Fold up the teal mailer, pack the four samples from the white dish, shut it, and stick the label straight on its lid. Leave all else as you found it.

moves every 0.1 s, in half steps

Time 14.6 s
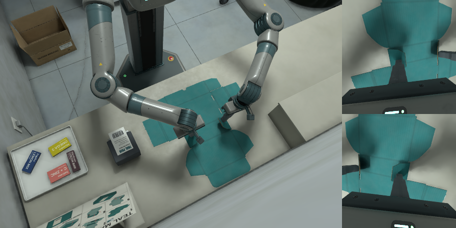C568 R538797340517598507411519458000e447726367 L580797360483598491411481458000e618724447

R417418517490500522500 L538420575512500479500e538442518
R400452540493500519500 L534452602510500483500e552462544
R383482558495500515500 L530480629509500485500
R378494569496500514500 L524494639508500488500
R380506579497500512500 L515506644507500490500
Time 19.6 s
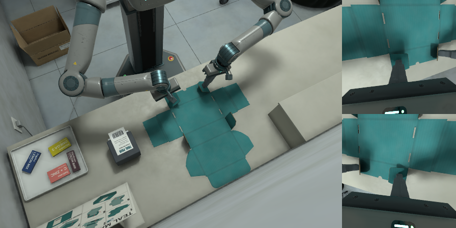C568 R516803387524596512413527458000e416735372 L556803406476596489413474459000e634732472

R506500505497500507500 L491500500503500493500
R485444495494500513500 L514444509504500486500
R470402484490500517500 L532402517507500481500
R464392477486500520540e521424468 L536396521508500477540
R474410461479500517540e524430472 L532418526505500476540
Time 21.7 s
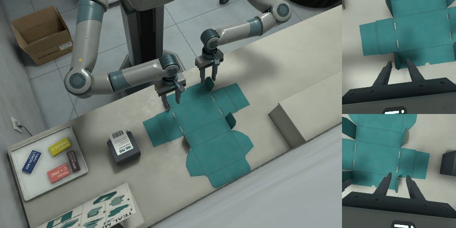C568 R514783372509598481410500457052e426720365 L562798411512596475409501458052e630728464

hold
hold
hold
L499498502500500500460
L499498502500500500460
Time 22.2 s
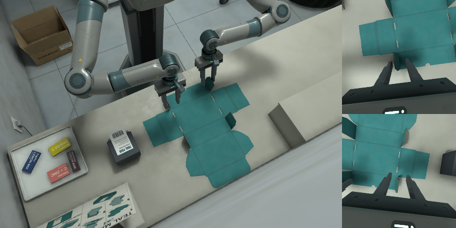C568 R514783372509598481410500457052e426720365 L562799411513596474409501458016e630729464

L499498502500500500468
hold
hold
hold
R496498505 L496496503507500503500
R490498511 L494490504520500509500
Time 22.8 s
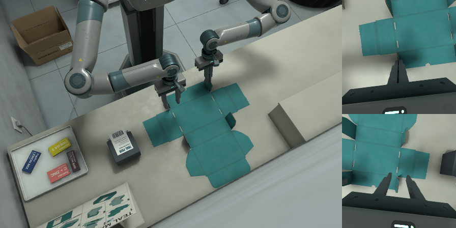C568 R514783372509598481410500457052e426720365 L562798411513596475410501457002e630729464

R486498516 L491486505531500514500
R482498520 L489486506537500520500
R479498521 L487486505539500520500
R479498521 L487486505541500521500
R481502522498500499500 L487488505542500519500
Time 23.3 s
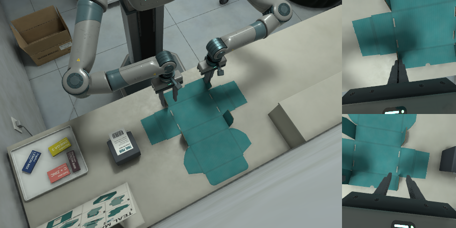C568 R510783375509598481410500457052e423721366 L560796411501600499410501457002e629725460

R483510518495500497500 L488488503544500520500
R484516515491500496500 L489492504544500520500e478494468
R483522512489500495500 L489492504544500520500
R483524512489500495500 L489494504542500519500
R485526513489500495500 L488496501542500519500
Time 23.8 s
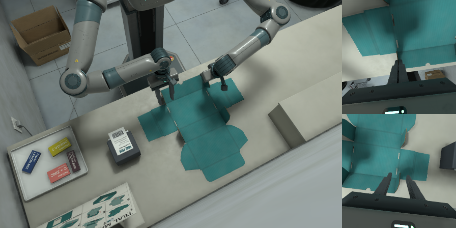C568 R507787378511596476410500457052e419724367 L558794412487595529409501458002e625724454

R486524511487500494500 L490498502542500519500
R489524510487500494500 L491500500542500519500
R491524505487500494500 L495502496542500519500
R497524501489500495500 L500504491542500519500e444518454
R503524495487500494500e495516506 L506506487542500519500e439508447
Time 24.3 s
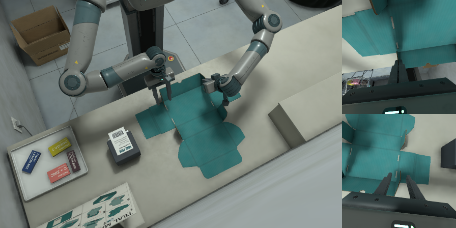C568 R505793379516593467410500457052e416730370 L557794410473577558409501458002e613728444

R503524493487500494500 L509506485540500519500e430504441
R507520494489500495500 L509506486533500515500e436500448
R511512501 L504504491
R512502503
R508498506
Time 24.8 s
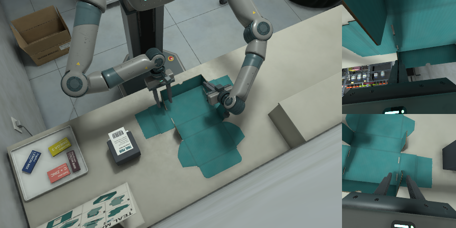C568 R506796378518591462410500457052e417732370 L558795408467562571409501458002e606728438

hold
hold
R499498502500500500460
R499498502500500500460
R499498502500500500460
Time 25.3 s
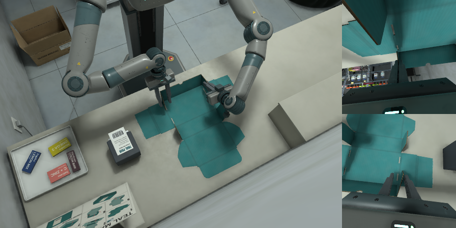C568 R507796379518591462410500457022e417732370 L558795408467562571409501458002e606728438

R501498503500500500478
hold
hold
hold
hold
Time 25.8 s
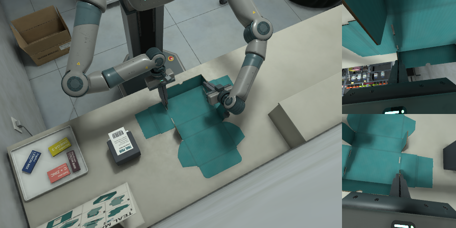C568 R507796379518591462410500457002e417732371 L558795408467562571409501458002e606728437

L501502503498500499540
L501502503498500499540
L501500503500500500536
hold
hold
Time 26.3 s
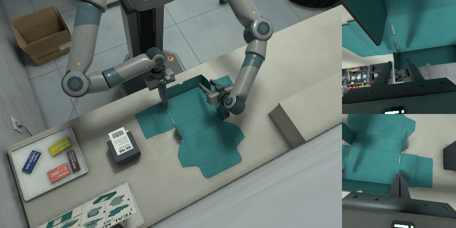C568 R507796379519590462410500457002e417732371 L558795408467562571409501458052e606728438

hold
R501502498505500504500 L509494485498500499500e485484484
R503506495514500509500 L525488452494500499500e468466465
R504510491523500513500 L540486419488500497500e448456451
R504512491527500513500 L547488403480500495500
